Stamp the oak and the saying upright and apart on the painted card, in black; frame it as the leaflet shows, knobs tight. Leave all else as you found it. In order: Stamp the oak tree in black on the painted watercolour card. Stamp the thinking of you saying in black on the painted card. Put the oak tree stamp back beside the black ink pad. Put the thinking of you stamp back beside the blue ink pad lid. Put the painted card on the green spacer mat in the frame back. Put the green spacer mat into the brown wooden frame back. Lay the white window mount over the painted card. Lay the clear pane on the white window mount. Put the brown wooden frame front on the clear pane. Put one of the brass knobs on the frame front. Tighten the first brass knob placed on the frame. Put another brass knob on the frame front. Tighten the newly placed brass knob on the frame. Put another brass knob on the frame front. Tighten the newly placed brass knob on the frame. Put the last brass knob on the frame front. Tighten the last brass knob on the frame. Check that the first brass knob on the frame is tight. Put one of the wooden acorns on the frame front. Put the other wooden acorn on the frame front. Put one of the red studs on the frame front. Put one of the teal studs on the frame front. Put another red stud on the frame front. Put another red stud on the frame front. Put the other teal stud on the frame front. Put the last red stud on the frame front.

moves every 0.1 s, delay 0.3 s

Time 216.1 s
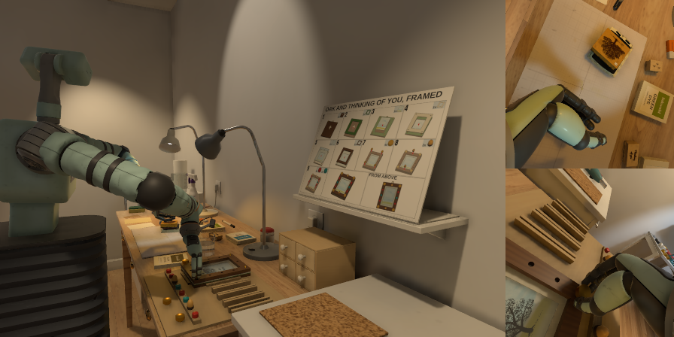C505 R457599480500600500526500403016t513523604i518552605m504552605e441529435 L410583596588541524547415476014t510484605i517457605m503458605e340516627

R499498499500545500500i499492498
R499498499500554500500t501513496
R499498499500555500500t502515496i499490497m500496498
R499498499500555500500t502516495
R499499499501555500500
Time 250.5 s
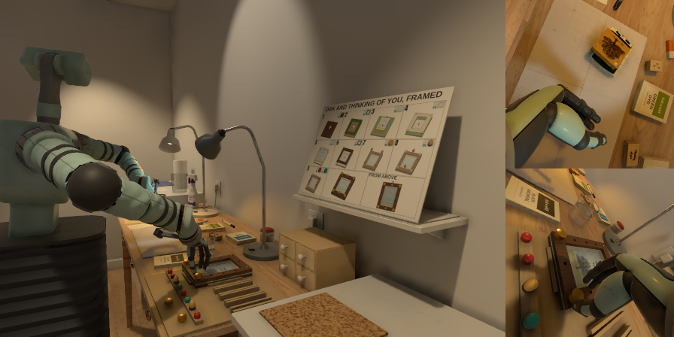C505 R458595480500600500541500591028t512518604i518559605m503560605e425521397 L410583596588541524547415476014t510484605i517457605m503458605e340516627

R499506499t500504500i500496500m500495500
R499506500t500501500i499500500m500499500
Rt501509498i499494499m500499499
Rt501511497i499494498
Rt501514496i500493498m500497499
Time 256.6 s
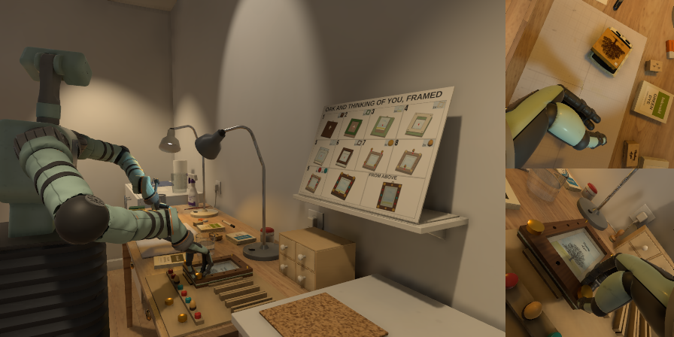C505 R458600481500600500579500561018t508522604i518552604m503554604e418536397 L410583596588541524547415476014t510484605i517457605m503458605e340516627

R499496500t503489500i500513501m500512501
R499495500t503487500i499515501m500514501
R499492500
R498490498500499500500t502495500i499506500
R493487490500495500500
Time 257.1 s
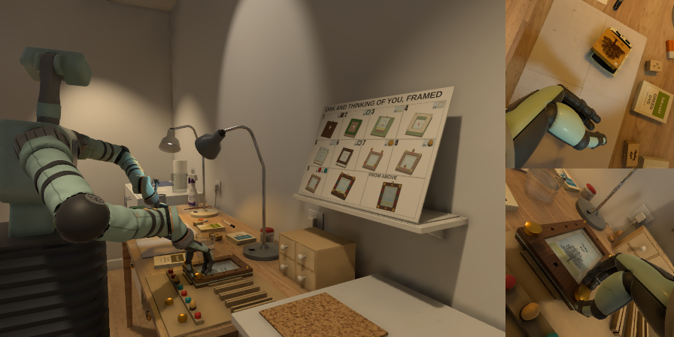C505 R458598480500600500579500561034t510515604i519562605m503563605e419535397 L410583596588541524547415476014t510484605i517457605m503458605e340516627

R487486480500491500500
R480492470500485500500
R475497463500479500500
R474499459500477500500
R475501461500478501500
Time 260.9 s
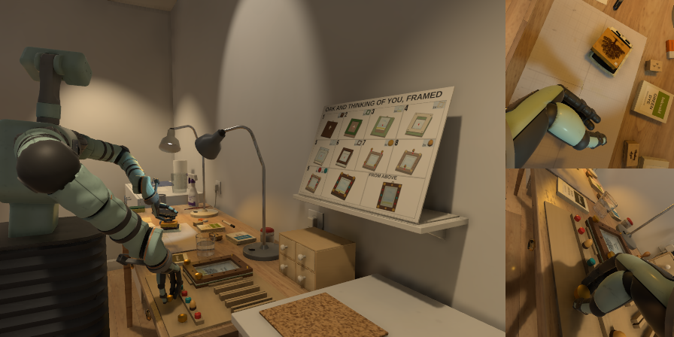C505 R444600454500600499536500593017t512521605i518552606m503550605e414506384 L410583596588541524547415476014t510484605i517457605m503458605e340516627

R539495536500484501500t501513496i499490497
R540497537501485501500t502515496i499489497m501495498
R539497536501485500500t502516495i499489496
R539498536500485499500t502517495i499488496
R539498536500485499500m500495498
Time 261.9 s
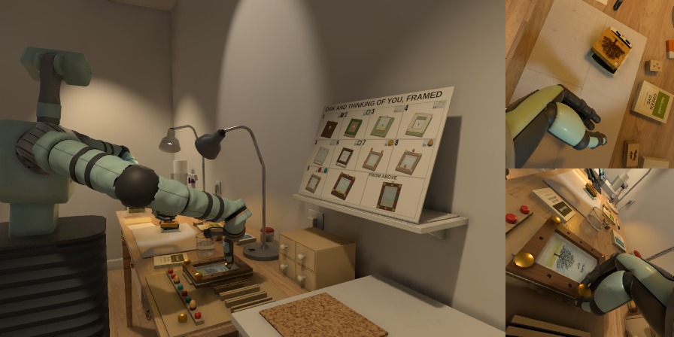C505 R485594491499600500481499598015t513523604i518552606m503549605e440526425 L410583596588541524547415476014t510484605i517457605m503458605e340516627

R507503507499497499500
hold
R499499498t501512497i500490497m501497499
Ri500491497
hold
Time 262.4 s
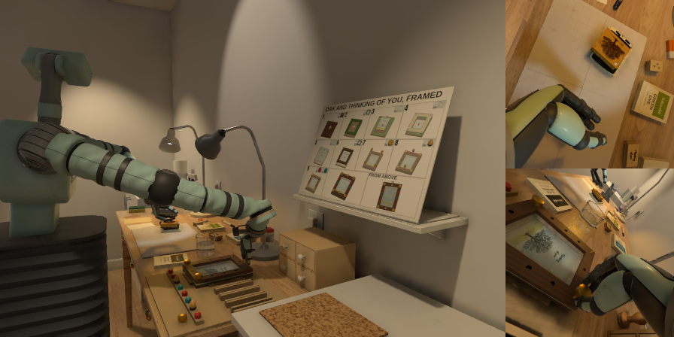C505 R494596500499600500469500595014t513523604i518552606m503549605e442529448 L410583597588541524547415476014t510484605i517457605m503458605e340516627

hold
hold
hold
R498497498
hold
hold
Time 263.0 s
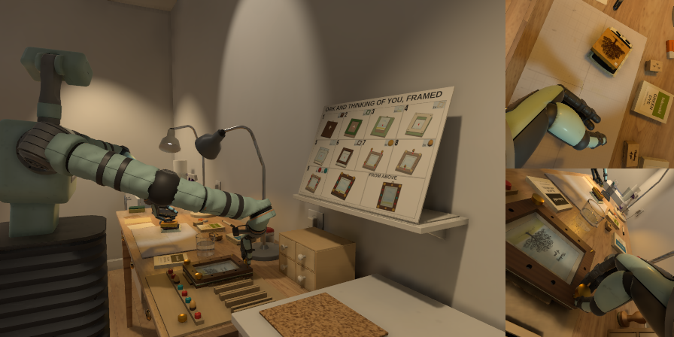C505 R494596499500600500469500595015t512523604i519552606m504550605e442529448 L410583596588541524547415476014t510484605i517457605m503458605e340516627

hold
R499502500
R499505500
R498504500500500499500
R498502500t502512497m500496498
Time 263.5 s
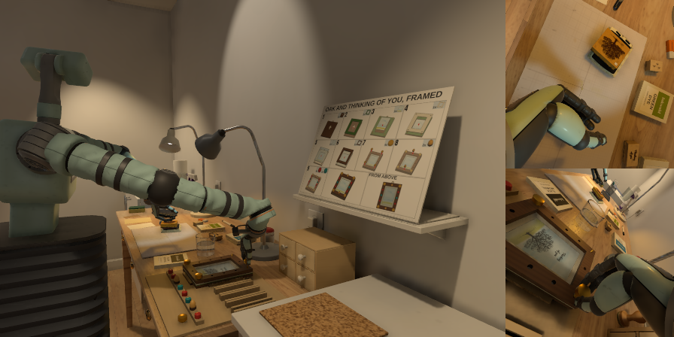C505 R494596499500600500469500595015t512523604i519552606m504550605e442529448 L410583596588541524547415476014t510484605i517457605m503458605e340516627

R499501499
R498502499t502513497i499490497
Rt502512497i499491497
hold
Rm500497499
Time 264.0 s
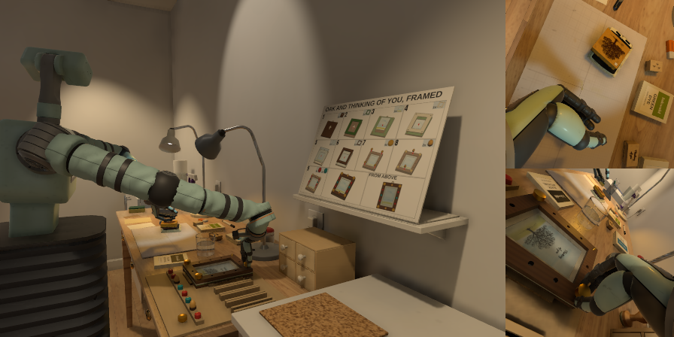C505 R494599499500600500469500595015t513523605i519551606m504549605e442530450 L410583596588541524547415476014t510484605i517457605m503458605e340516627

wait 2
R500499499500516500500
R499499499500532500500
R498498498501538499500t501514496i498490496
R499499498501539499500t502516495i498489496m500496498
R499499499501538500500t503517495
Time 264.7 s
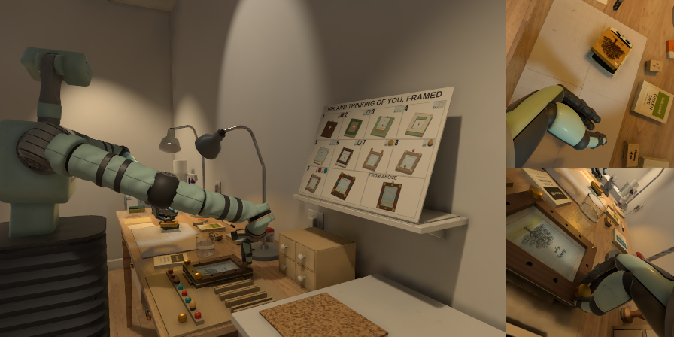C505 R495599500500600499486501599015t513522605i519551605m503549605e442530439 L410583597588541524547415476014t510484605i517457605m503458605e340516627

R499499499501535500500i499488496
R499499499500533500500
R498499499500531500500e502490501
R498499499501531500500
R498498499501532500500
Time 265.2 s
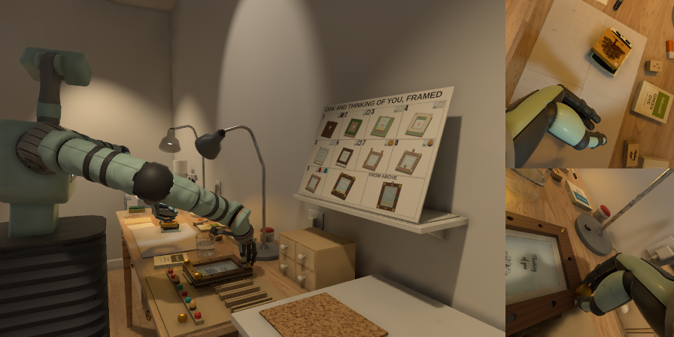C505 R495599499500600499554500584014t513523604i517551605m503549605e443518429 L410583596588541524547415476014t510484605i517457605m503458605e340516627

R499499500500537500500
R499499500500543499500
R499498500500549499500e500516525
R499499500500553500500t501516495m501495498
R499499500499555500500
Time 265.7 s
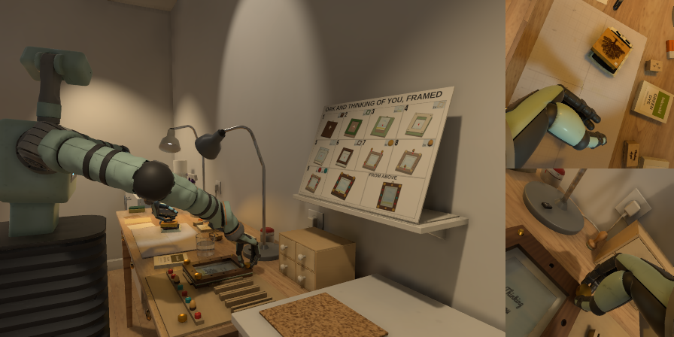C505 R495599499499600500594500534014t514523604i517552606m503549605e442525431 L410583596588541524547415476014t510484605i517457605m503458605e340516627

R498498500499556500500e498512551
R498498500499541500500
R498498501499518500500
R498498500
hold
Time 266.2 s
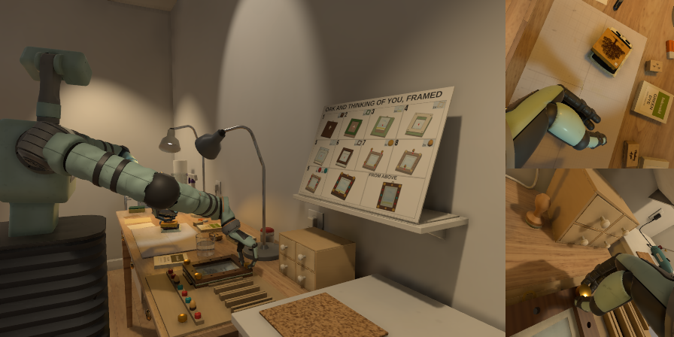C505 R495599498500600501580501440014t513523604i517551606m503549605e441531451 L410583596588541524547415476014t510484605i517457605m503458605e340516627

Rt501514496i500489496m500496498
Rt500507498i500495498m500498499
Rt500499500i499500500m500501500
R499497499i499501500
R499496499t500498500i499501500m500502500
R499492500500494500500t500498500i500502500m500502500
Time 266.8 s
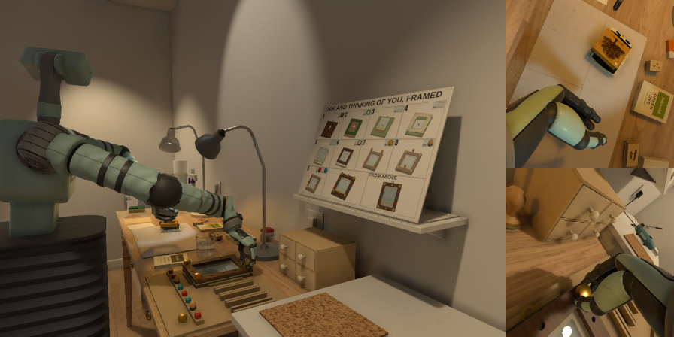C505 R494599499500600500574500433015t513523604i518552605m503550605e441532452 L410583596588541524547415476014t510484605i517457605m503458605e340516627

R499487500500485500500t500497500i500503500m500503500
R499488500500471500500t500495500i500507500m500509500
R499492500500456500500t500497500
R499496499500447500500t500499500i500504500m500506500e501486459
R499498499500444500500t500501500e500484462
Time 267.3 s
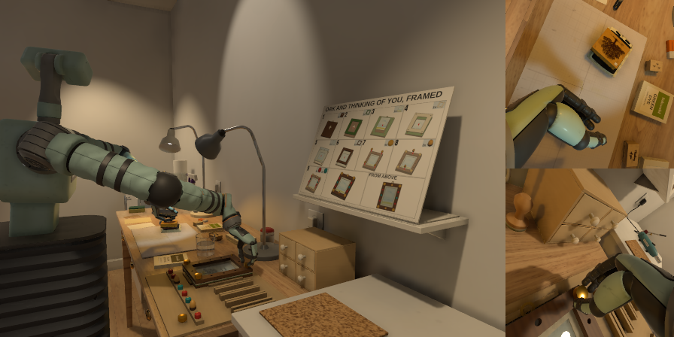C505 R494596499500600500585500447022t513519605i517556606m503553605e442529445 L410583597588541524547415476014t510484605i517457605m503458605e340516627

R499499499501444501500
R498499499501444502500
R498498499501450501500e503477494
R500497499502459499500i500499500
R502496499501466499500
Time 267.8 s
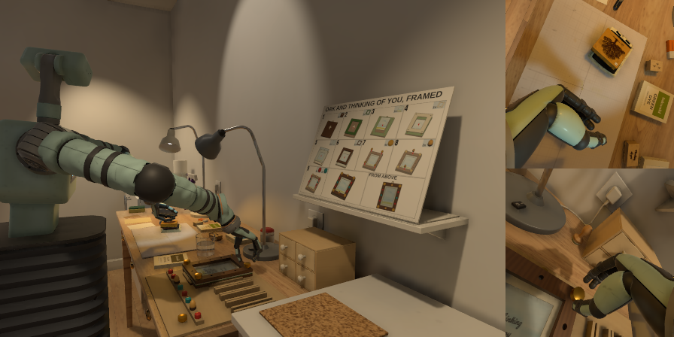C505 R494595499499600499590501544030t513518605i517561606m503561605e442521427 L410583596588541524547415476014t510484605i517457605m503458605e340516627

R501497500500463500500e495527504
R499498500501457501500
R499499498501452501500
R499499500501448500500
R498499501501462500500
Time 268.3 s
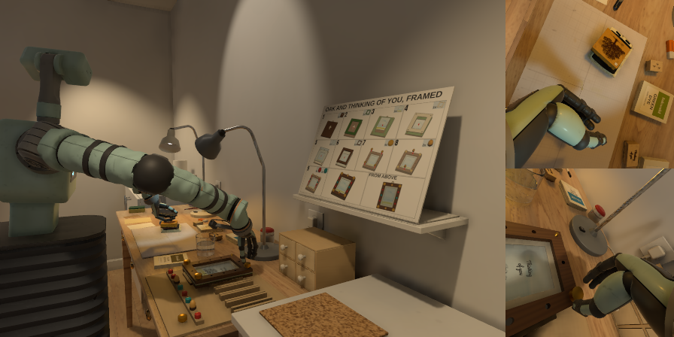C505 R494595499500600498531502595029t513518605i517560606m503561605e441525429 L410583596588541524547415476014t510484605i517457605m503458605e340516627

R497498501500484500500
hold
L498498498500500500500
Rt500501500i500497500m500498500
R498503499t500505500i500493500m500495500
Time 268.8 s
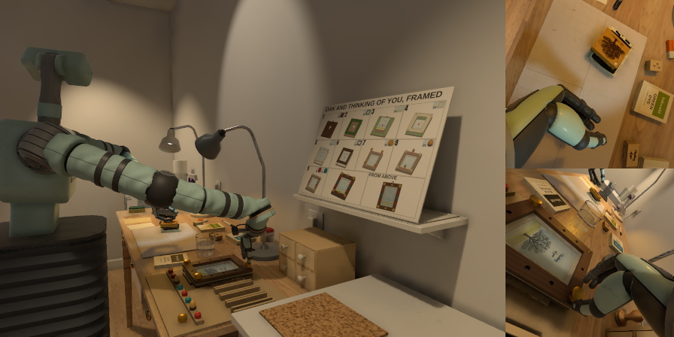C505 R494595499500600501469499595029t513518605i517560606m503561605e442529445 L410583597588541524547415476014t510484605i517457605m503458605e340516627

R498510500499500500500i500493500m500495500 L500499500
R498510500t500505500i500492499m500494500
R499506500t500505500i500492499m500494500
Rt500499500i500498500m500494500
Rm500494500
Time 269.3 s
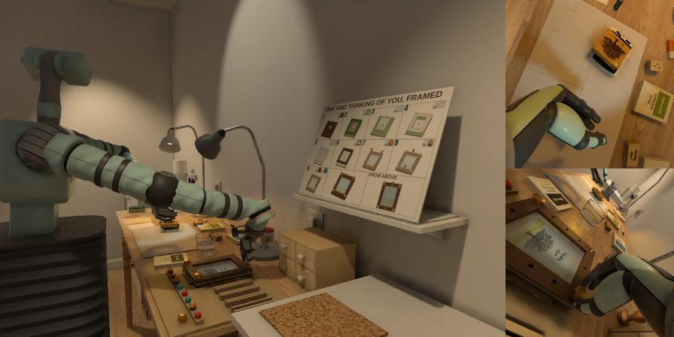C505 R494598499500600500469500595020t513522605i517554606m503556605e442531448 L410583596588542524547415476014t510484605i517457605m503458605e340516627

Rt500500499i500499499m500494499
Rt500508498i500493498m501499499
Rt501515497i500489497m501498498
Rt502520494i499487495m501496497
Rt502519495
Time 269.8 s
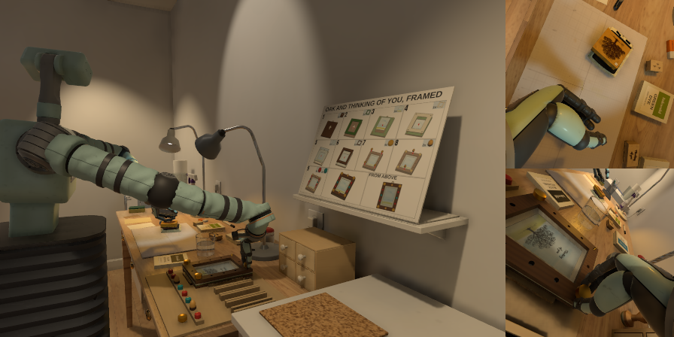C505 R494599499500600500469500595017t513521604i518552606m503550606e441531450 L410583596588542524547415476014t510484605i517457605m503458605e340516627

hold
R499498499500511499500t501517495i499488496
R499498499500527499500t500512497i500490497m500496499
R499498498500536500500t500513496e498493456
R499498498501539500500t501515496i500488496m500495498
R499498499501538500500t502517495i499488496m500494497
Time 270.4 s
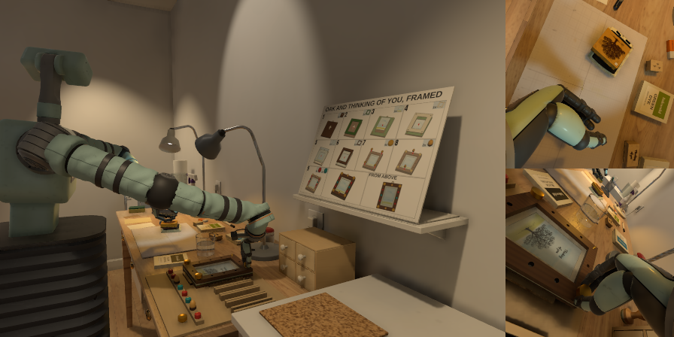C505 R494599499501600499482501598015t513523605i517551606m504551605e441531440 L410583596588542524547415477014t510484605i517457605m503458605e340516627

R499499499500537499500m500493497
R498498499500536499500
R498498499501534500500
R498499499501534500500
R499498499501534499500
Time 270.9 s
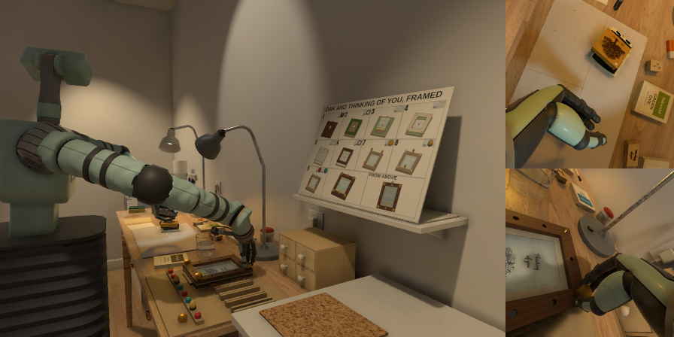C505 R494599499501600498551502586014t512524604i518551606m503551605e443520429 L410583596588542524547415476014t510484605i517457605m503458605e340516627

R499498499501538499500
R499498499500544499500e500515517
R499498500500549499500
R499498500500553499500
R499498499499555500500e499513545
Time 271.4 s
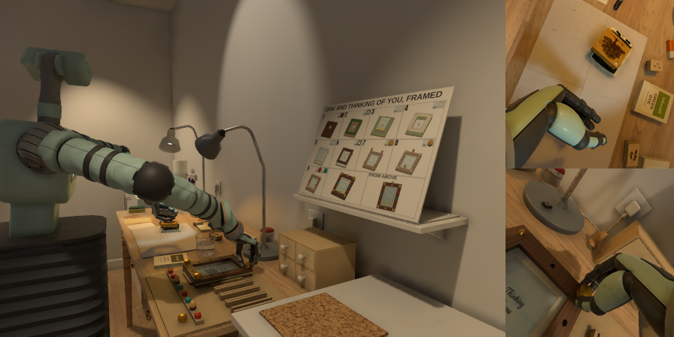C505 R494599499500600500594500533014t512524604i518551606m503551605e442525431 L410583596588542524547415476014t510484605i517457605m503458605e340516627

R499498499499555500500
R498498500499540499500
R498498500499518499500
hold
hold
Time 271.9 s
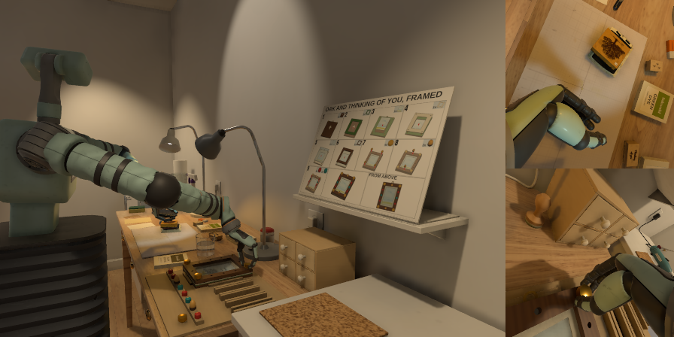C505 R495599499500600500580500440014t513524605i518550606m503551605e441532451 L410583596588542524547415476014t510484605i517457605m503458605e340516627

Rt502511497i499491497m501495498
Rt501506499i499496499m500498499
R499497499t499500500i500501500m499500500
R498496499t500499500m500501500
R498495499500498500500t500499500i500501500m500502500
R499491499500490500500t500498500i500501500m500502500
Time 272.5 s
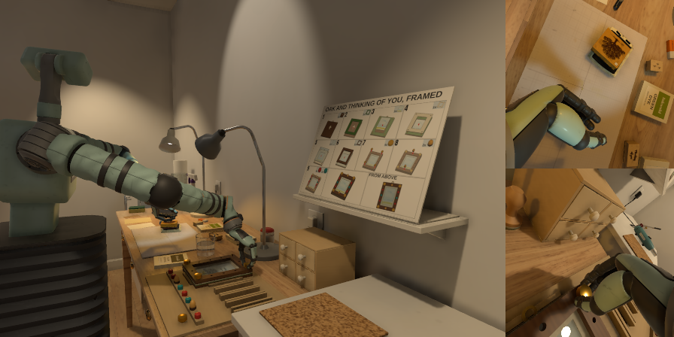C505 R495599499501600499574499433016t513523605i518551606m503551605e441532453 L410583596588542524547415476014t510484605i517457605m503458605e340516627

R499487499500480500500t500497500i500502500m500503500
R498489499500465501500t500494500i500509499m500507500
R499494499500451501500t500497500i500507499e503486460
R499497499500445501500t500499499e501484460
R499498499501444501500t500501500m501502500
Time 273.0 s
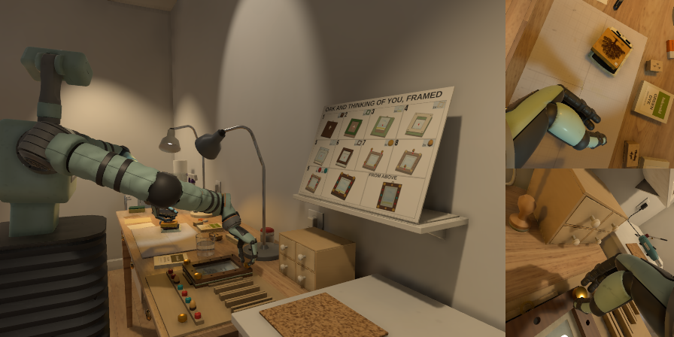C505 R494595499500600499588499452022t512520605i518554606m503555606e442529443 L410583596588542524547415476014t510484605i517457605m503458605e340516627

R499498500501445501500i499500500
R498499500501447501500e502479487
R499498499501454501500
R501496498501462500500
R501497499501464500500e498512502
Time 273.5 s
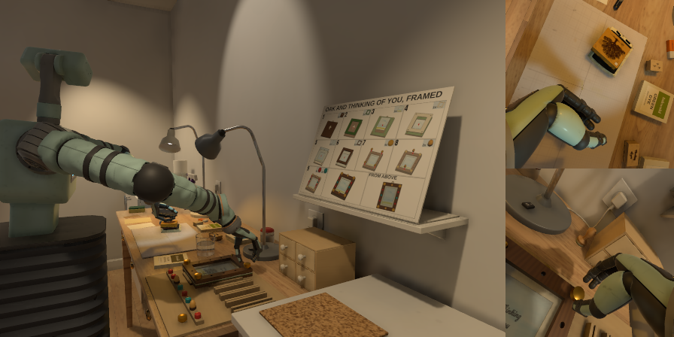C505 R494595499499600498586502551030t512518605i518561605m504560606e442520427 L410583596588542524547415476014t510484605i517457605m503458605e340516627

R501497500501461501500
R499498500501455501500
R498499500501449501500
R498499500501451501500
R498498501501471500500
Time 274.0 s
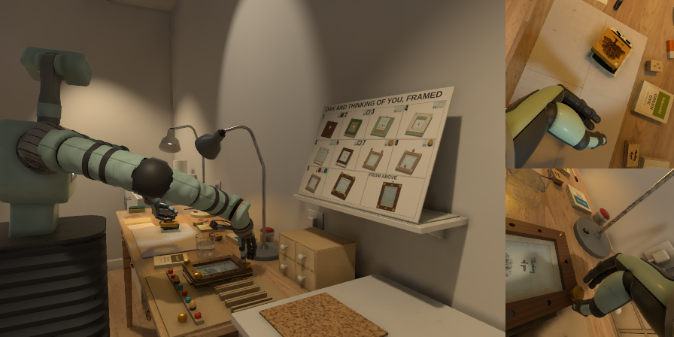C505 R494595499500600498525502597030t512518605i517560605m504561606e442525431 L410583596588542524547415476014t510484605i517457605m503458605e340516627

R498498501499491499500
R498498499
hold
R498500498500500500500t500505500i500497500m500496500
R498506500t500507500i500495500m500494500
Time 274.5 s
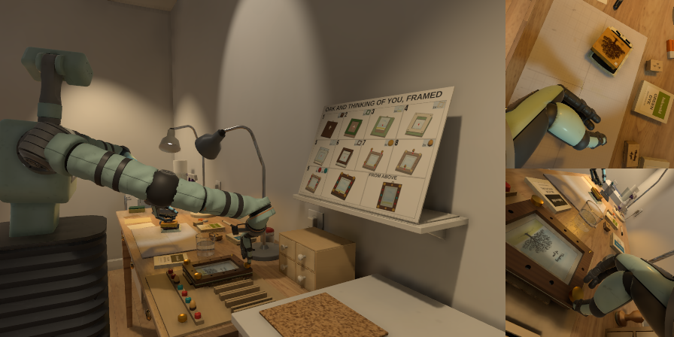C505 R494595499500600500469500595030t512518605i517560605m504561606e442529445 L410583596588542524547415477014t510484605i517457605m503458605e340516627

R498510500500500501500
R498508500t500506500i500495500m500494500
R499504500t500501500i500495500m500494500
Ri500495500m500494499
Rt501505499i500499500m500499499
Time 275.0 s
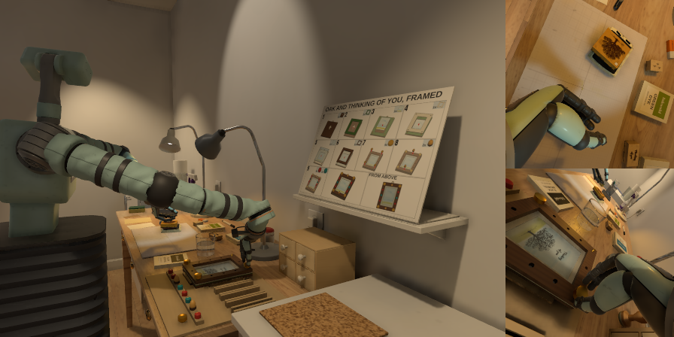C505 R494598499500600500469500595020t512523605i517556605m504555606e442531449 L410583596588542524547415476014t510484605i517457605m503458605e340516627

Rt501512497i500496498m500498498
R498498499t502518495i500492497m500497498
Rt502520494i500490497m500495498
Ri500490497
Rm500494498
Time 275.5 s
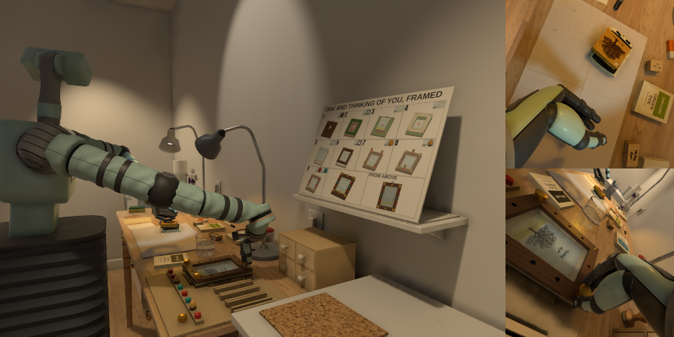C505 R494599499500600499469500595016t512524605i518553605m504552605e442531450 L410583596588542524547415476014t510484605i517457605m503458605e340516627

R498498500500504500500
R499498500500518499500
R498498500500531499500
R498497499501537500500
R499498499501539500500e500484470
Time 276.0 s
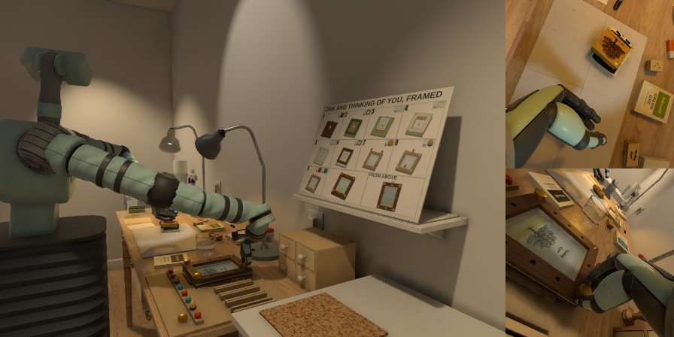C505 R494599499500600499476501597014t512525605i518553605m503551605e441531443 L410583596588542524547415476014t510484605i517457605m503458605e340516627

R499498500500539499500
R499498500500537499500
R498498500501534500500
R498498500501533501500
R498498500500533500500
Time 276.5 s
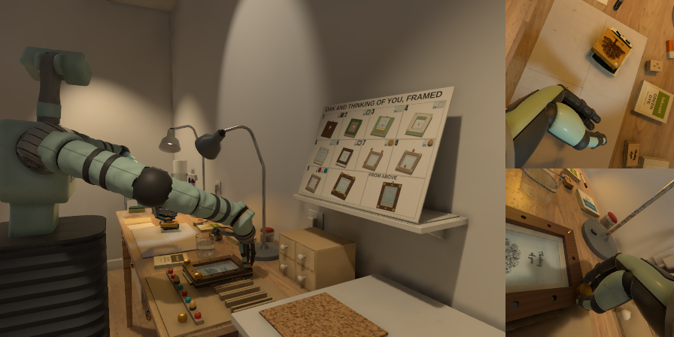C505 R494599499500600498545501589014t511525605i519553605m503552605e443521429 L410583596588542524547415476014t510484605i517457605m503458605e340516627

R499498500500535499500t505517494i498489496
R500498500500540499500
R500498499500546499500
R500498499499551499500
R501498499499554500500e501514540
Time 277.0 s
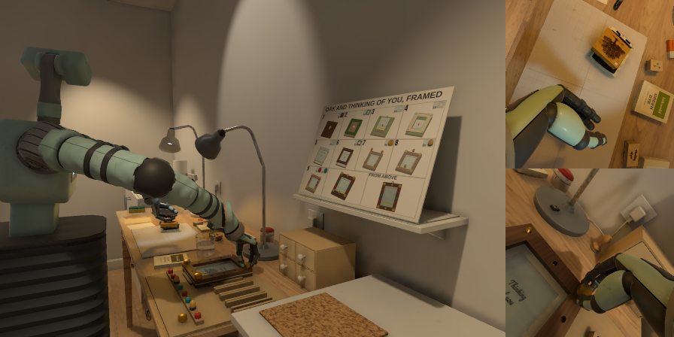C505 R494599499499600500590501543014t512526605i518553605m503552605e442523430 L410583596588542524547415476014t510484605i517457605m503458605e340516627

R500498500499556500500
R499497500499552500500
R498497499498531500500
R498498499498511500500t502518494i500490497m501496498
hold
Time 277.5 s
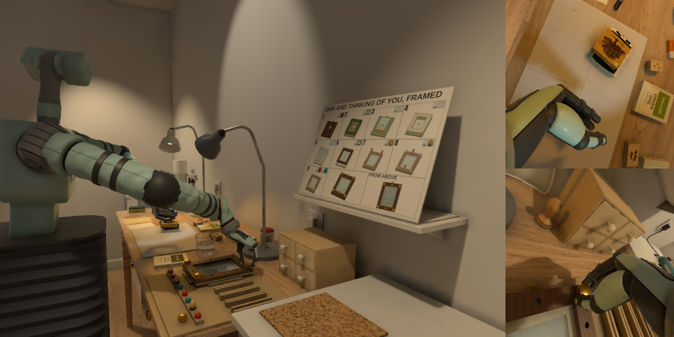C505 R495599499500600501585501448014t513525605i517553605m503551605e441531449 L410583596588542524547415476014t510484605i517457605m503458605e340516627

hold
R499497499t501513496i500492497m500496498
R499496499t500504499i500497499m500499499
R499496499t500499500i500501500m500501500
R499495499500498500500t500499500m500501500
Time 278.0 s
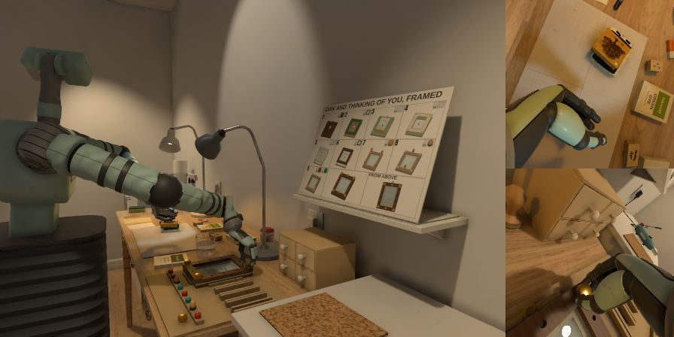C505 R494599499500600500574500433014t513525605i517554605m504552605e441532453 L410583596588542524547415476014t510484605i517457605m503458605e340516627

R499490499500490500500t500498500i499502500m500502500
R500486498501480500500t500498500i499502500m500502500
R500490498501465500500t500495500i500505500m500506500e504488467
R499495499500451501500m500506500e502486460
R498497499500445501500i501503500e499487460
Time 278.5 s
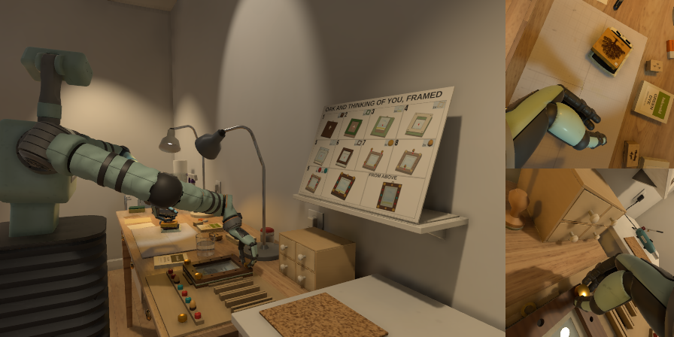C505 R495596499500600500581500442019t513523605i517556605m503554605e442530447 L410583596588542524547415476014t510484605i517457605m503458605e340516627

R498498499501444500500
R499498499501445501500
R498500499501447501500e503480487
R499499499501454501500
R501497499501462500500
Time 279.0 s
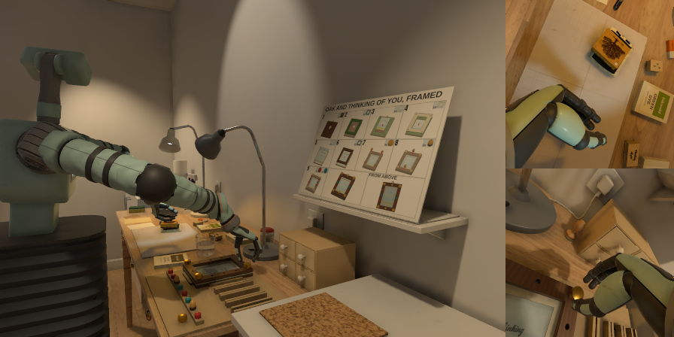C505 R494595499499600499595501532029t513518605i518560605m503560605e442522428 L410583596588542524547415476014t510484605i517457605m503458605e340516627

R501496500501464500500e497514502
R500497500501461500500e493533507
R499499499501456501500
R498499499501451501500
R498499500501451500500
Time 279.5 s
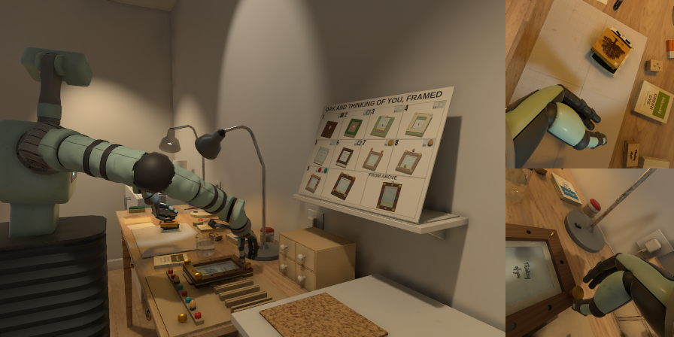C505 R494595499500600498541502591029t513518605i518560605m503560605e442523428 L410583596588542524547415476014t510484605i517457605m503458605e340516627

R498499501501469500500
Rt500501500
hold
hold
R498504499499500499500t500505500i500497500m500497500
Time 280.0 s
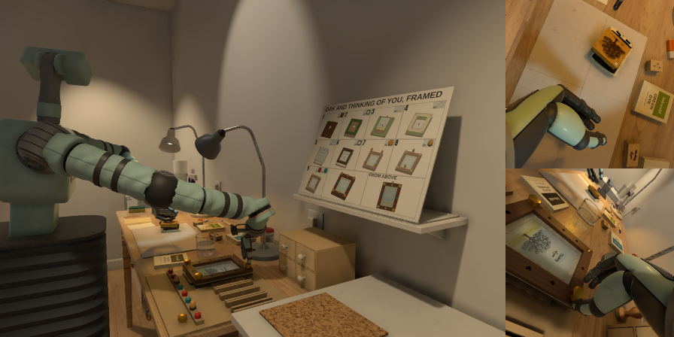C505 R494595499499600501470499595029t513518605i518560605m503560605e442529446 L410583596588542524547415477014t510484605i517457605m503458605e340516627

R498511501t500507500i500495500m500495500
R498509501i500494500m500495500
R498504500t500506500i500494500m500495500
R498501500t500500499i500494500m500495500
Ri500494500m500495500
